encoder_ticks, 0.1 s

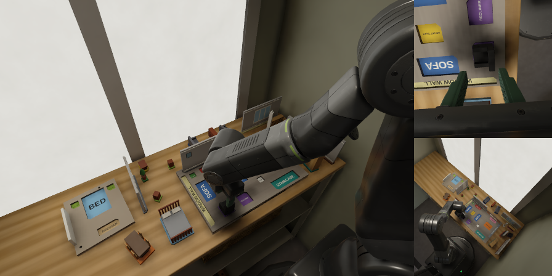R joints -34 30 106 -1 44 126, 417 157 109, 1 0 -100, -100 4 -1, 45. Torso joints 445. Base. Camera 130 400 731, 60 -38 -70, -55 -84 -2
1666,2384,3257,2042,2550,3486,45,445,0,0,2048

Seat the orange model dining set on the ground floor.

1605,2402,3187,2045,2605,3504,85,444,0,0,2048
